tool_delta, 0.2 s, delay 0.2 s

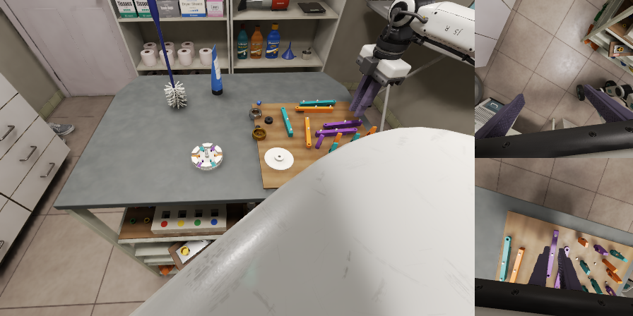R 364 400 523, 0 100 0, 18 0 -98, 18. L -572 252 -166, 0 100 0, 74 0 67, 128. Base. Head -42 50. Camera 474, 0 77 64, 100 0 0

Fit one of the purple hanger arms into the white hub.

R460498532500500503500 L500500500 B500500500 E501500
